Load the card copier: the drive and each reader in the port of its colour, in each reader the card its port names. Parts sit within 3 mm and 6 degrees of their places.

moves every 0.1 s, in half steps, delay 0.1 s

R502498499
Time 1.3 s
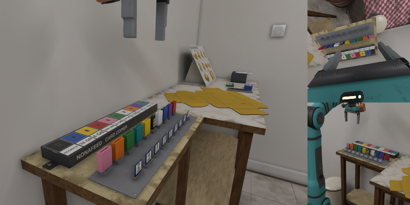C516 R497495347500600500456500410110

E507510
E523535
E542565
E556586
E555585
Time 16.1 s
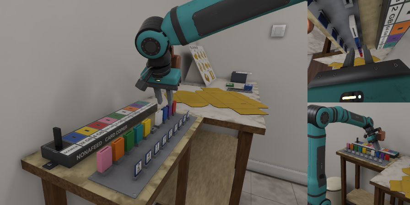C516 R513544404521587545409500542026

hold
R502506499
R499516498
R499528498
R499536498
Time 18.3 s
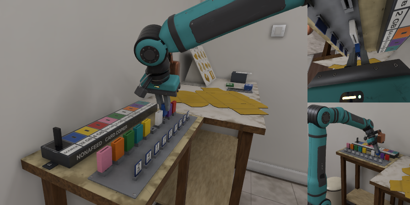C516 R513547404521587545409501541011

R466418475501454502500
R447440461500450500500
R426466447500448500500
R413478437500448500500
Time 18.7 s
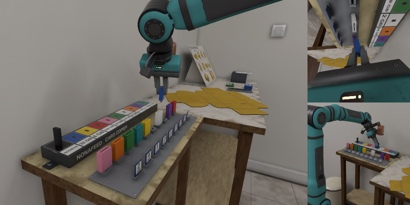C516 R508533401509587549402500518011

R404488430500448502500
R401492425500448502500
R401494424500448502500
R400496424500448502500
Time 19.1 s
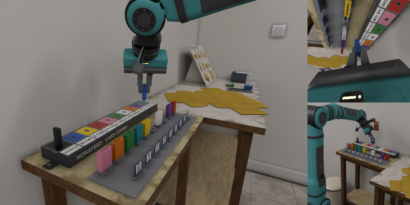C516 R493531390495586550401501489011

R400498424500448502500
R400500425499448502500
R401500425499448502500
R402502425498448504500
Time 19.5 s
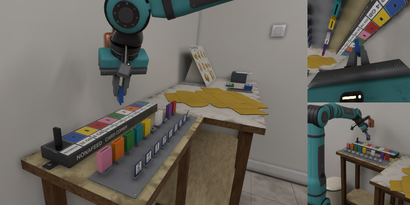C516 R476530378481586547408501460011

R405506427499448502500
R410508429498448503500
R424518442499448502500
R441532455499450502500
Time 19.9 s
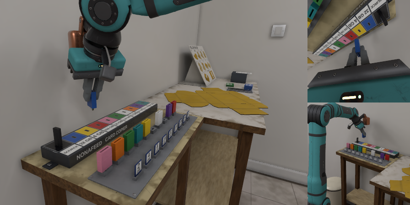C516 R460531366467586539424501435011

R465552470499450501500
R480566483498452501500
R494562492498460501500
R499544498498474501500
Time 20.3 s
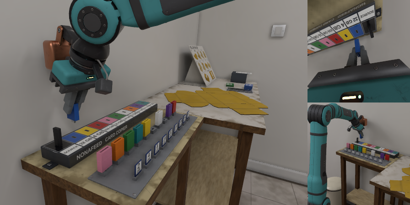C516 R452538360458586528446501416011

hold
R503506501
R502500499500498500500
hold
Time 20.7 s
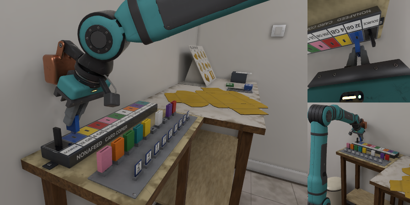C516 R451544359455586522456500410011

hold
hold
R503502501
R503508501
R503514501
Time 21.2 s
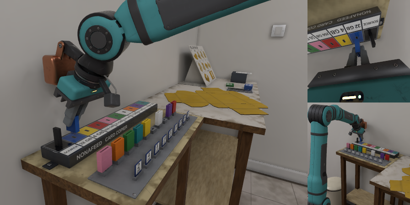C516 R451544359455586522456500410011

R503518501
R504520500
R504522500
R503524501
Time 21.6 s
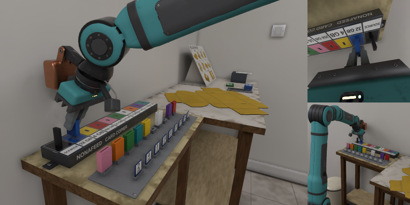C516 R452547359455586522456500410011

R503522501
R503522501
R503520501
R503514501
R503504501
R503498501
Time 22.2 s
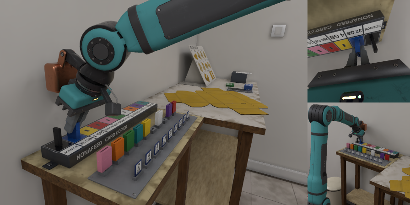C516 R452549359454586522456500410011

R503492501
R503490501
hold
hold
R503490501499500503514
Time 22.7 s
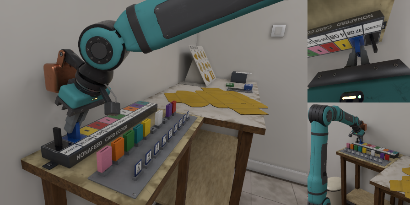C516 R452549359455586522456500410011

hold
hold
R502498499500500500500
hold
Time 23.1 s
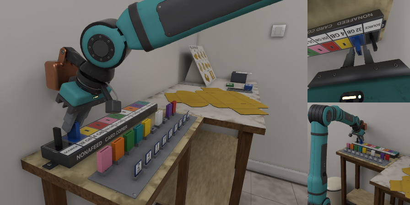C516 R452548359454586522456499410025

R502494499
R503484501
R503464501500504500500
R503446501500508500500
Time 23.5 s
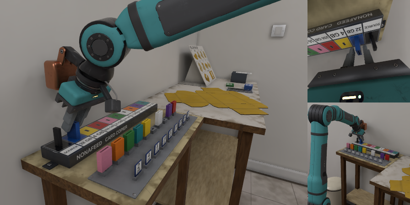C516 R452547359454586522456500410025

R507444501500520500500
R513454504500534500500
R525470509500546500500
R539480514500550500500
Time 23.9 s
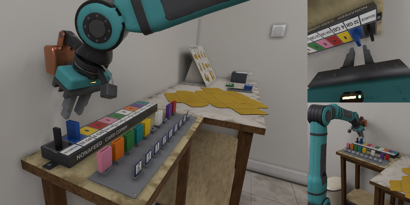C516 R453539360457586527445500416025

R553486516500552500500
R563488520500552500500
R569490523500552500500
R571492523500552497500
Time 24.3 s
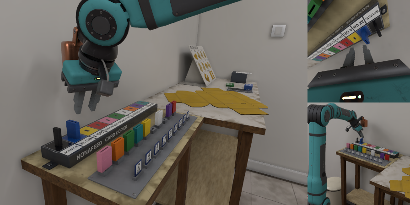C516 R461537362467586538423499436025

R571494522500552497500
R571494523499552497500
R571496524500552500500
R572498525500552500500
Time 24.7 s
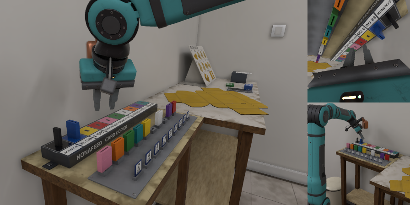C516 R472536366480587546408499461025

R573500523501552498500
R572502523501550498500
R573504524500550498500
R571506524500552498500
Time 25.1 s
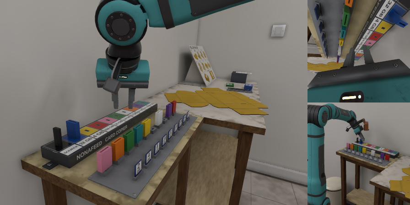C516 R484536370494586550401499489025

R569510521498552498500
R562518520498552498500
R549528516498552498500
R536536513500550498500
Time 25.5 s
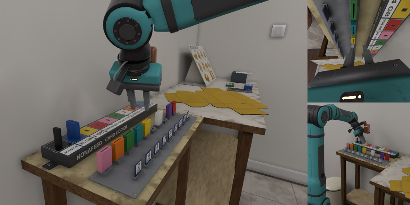C516 R495538373509587549402499519025

R522534507500544498500
R513524502499534498500
R507512502500520500500
hold
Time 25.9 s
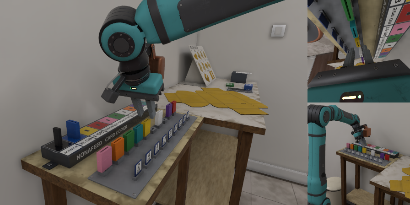C516 R498544375521587545409500542025

hold
R502498499
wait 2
R500506500
R501514502
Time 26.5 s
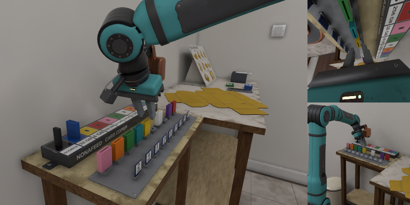C516 R498544375522587545410500544025

R501528502
R501534502
R502536499
R502530499
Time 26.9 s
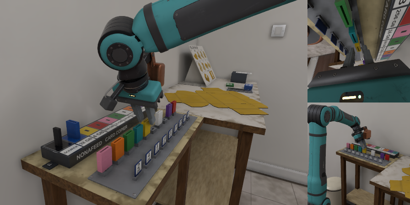C516 R498549375522587545410500544025

R502518499
hold
hold
hold
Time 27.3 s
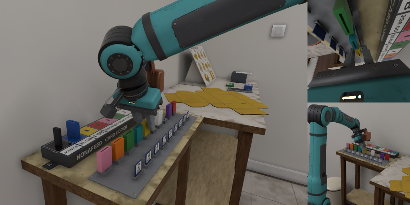C516 R498552375522587545410500544025

R503498501500500500475
hold
hold
R502498499
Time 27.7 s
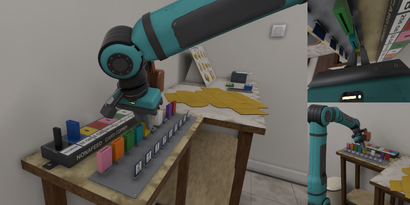C516 R498552375522587545410500544011

R502496499
R502490499
R502478499
R503454501500494500500
R500430500500486500500
R496412500500472500500
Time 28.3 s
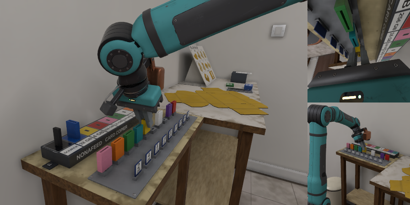C516 R498550375522587545410500543011

R488406499500460500500
R478418498500452500500
R465440497501450502500
R451464494501450502500
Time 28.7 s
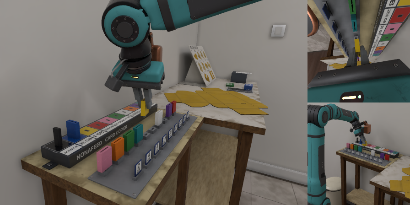C516 R496535375513587548403501525011

R442480493500448502500
R437488491500448502500
R436492491500448502500
R434492492500448502500
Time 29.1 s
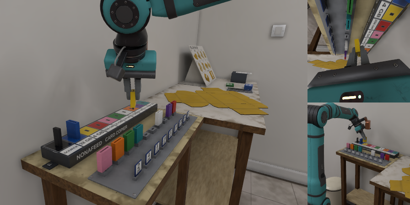C516 R487531374499587550400501496011

R435494491500448502500
R434496492500448502500
R434498491499448502500
R433500492499448502500
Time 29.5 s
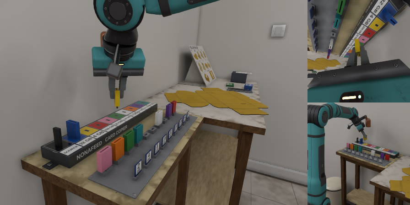C516 R476530372484587547406500467011

R434502491499448502500
R437504492499448502500
R441506492501448503500
R452518492500448503500
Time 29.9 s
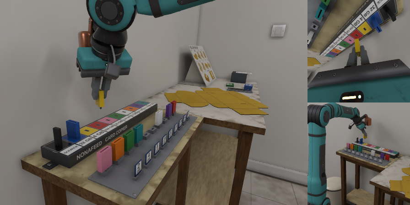C516 R465531371471587540419500441011

R461532493500450503500
R476554496499450501500
R487566498498452501500
R496560498498462501500
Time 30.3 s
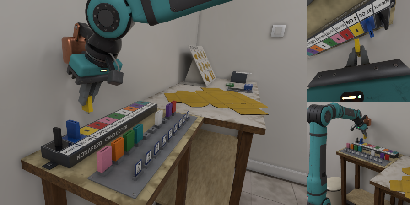C516 R457535369460587530440500420011

R500540500500474500500
R502518499500486500500
R502506499500494500500
hold
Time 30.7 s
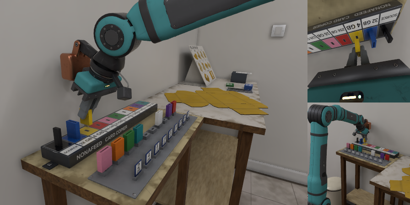C516 R456544369455587522456500410011

hold
R503504501
R503510501
R503516501
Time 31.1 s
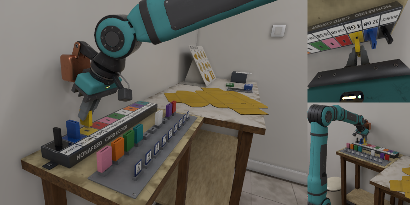C516 R457545369455587522456500410011

R502518499
R502520499
R502522499
R503524501
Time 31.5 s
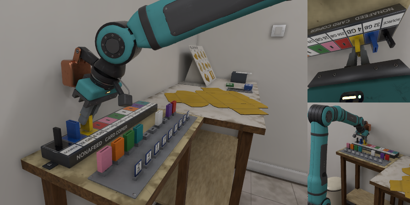C516 R457548369455587522456500410011

R502524499
R502526499
R503522501
R503516501
R503508501
R503500501
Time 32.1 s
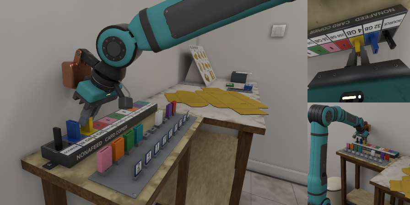C516 R457548369454586522456500410011

R503494501
hold
R502492499
hold
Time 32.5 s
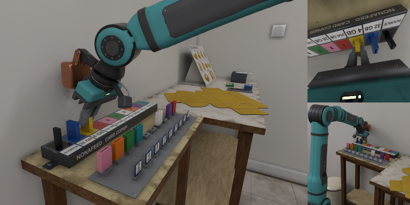C516 R457548369456587522456500410011

hold
R503492501500500500514
hold
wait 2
R502496499
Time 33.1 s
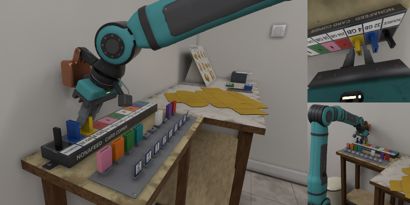C516 R457548369456587522456500410025

R502490499
R502474499
R502454499499504503500
R506444504501514502500
R513448509500528500500
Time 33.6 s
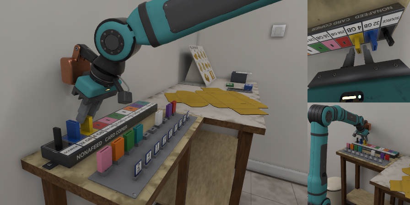C516 R457545369456587522456500410025

R527462522500540500500
R543474535500548500500
R564482554500550500500
R581486567500552500500
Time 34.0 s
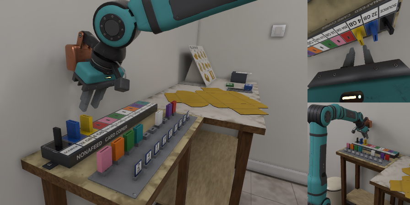C516 R460538372460587530440500420025

R592490577500552500500
R598490580501552499500
R601492582501552498500
R601494583501552498500
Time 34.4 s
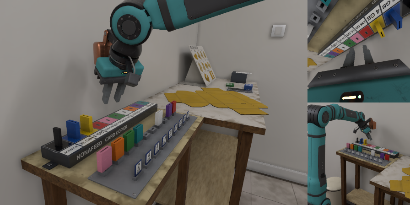C516 R474536383470587540419499441025

R601496584501552498500
R602498582501552498500
R600500582501552498500
R600502583501552498500
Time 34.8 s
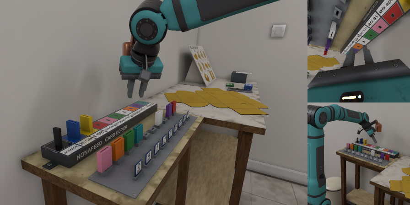C516 R490536397483587547405499467025

R600504584502552499500
R601506582502552498500
R598508579502552498500
R593512575500552498500
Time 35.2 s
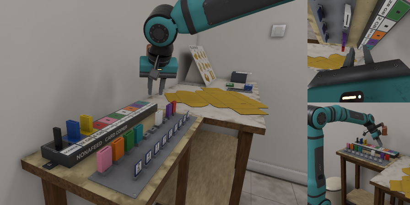C516 R506536411498587550400499496025

R579522565500552498500
R560534550500552498500
R541536533502548498500
R523530517501540498500
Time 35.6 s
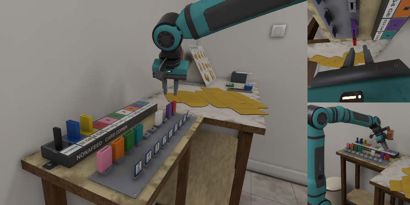C516 R519540422512587548403500526025

R511518507502526499500
R506506500500514500500
hold
R502498499
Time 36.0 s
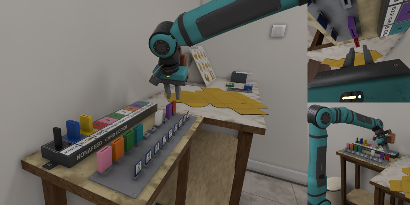C516 R522544424521586545410500543025

hold
hold
R502506499
R504516498
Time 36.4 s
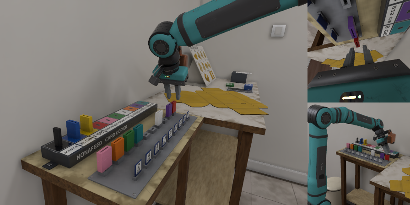C516 R522544424522587545410500544025

R504528498
R502536499
R501536497
R501532497
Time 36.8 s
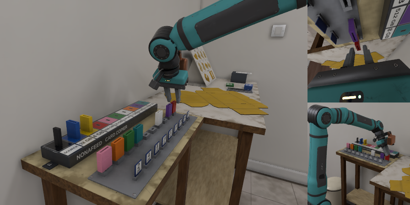C516 R522548424522587545410500544025

R501520497
hold
hold
hold
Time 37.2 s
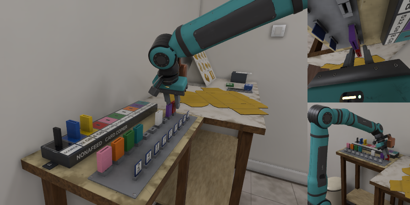C516 R522553424522587545410500544025

R502496499500500500475
hold
hold
hold
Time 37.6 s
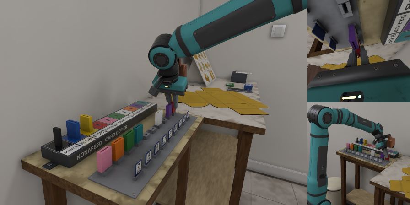C516 R522552424522587545410500544011

R502496499
R502490499
R502478499
R502454499500494500500
R499432498500486500500
R493412495500472500500
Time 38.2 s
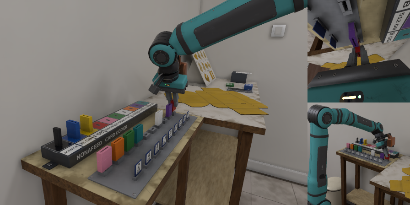C516 R522550424522587545410500543011

R483406486500462500500
R465418473500452500500
R448440459501450502500
R427464445501448502500
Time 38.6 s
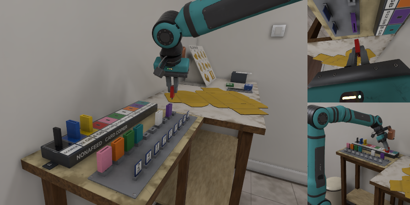C516 R520536423513587548403501526011

R413480435500448502500
R404488428500448502500
R401492425500448502500
R401494426500448502500
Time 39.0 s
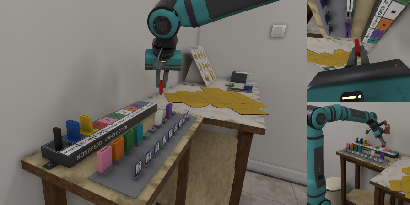C516 R507531413499586550400501496011

R402496425500448502500
R400498424498448502500
R400500424498448501500
R400502423499448502500
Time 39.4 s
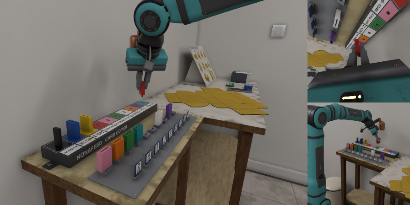C516 R490530401484586548406501467011

R402504425499448502500
R406504426499448502500
R411506431499448502500
R425520440499448502500
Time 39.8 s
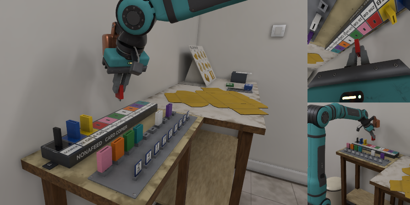C516 R474531389471587541419501441011

R441534452499448502500
R462554471499450501500
R480566483498452501500
R492562493498462501500
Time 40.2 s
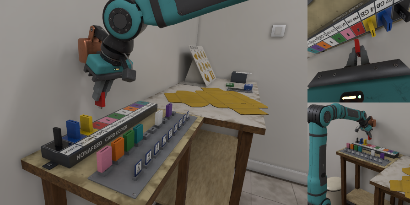C516 R462535380460587530440501420011

R499544498498474501500
R502522499
R502508499500494500500
hold
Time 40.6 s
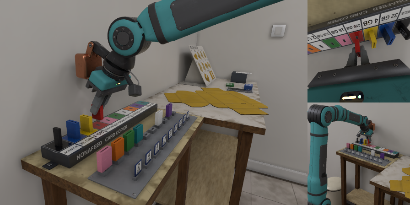C516 R461544379455587522455500411011

R503498501
hold
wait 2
R502502499
R502508499
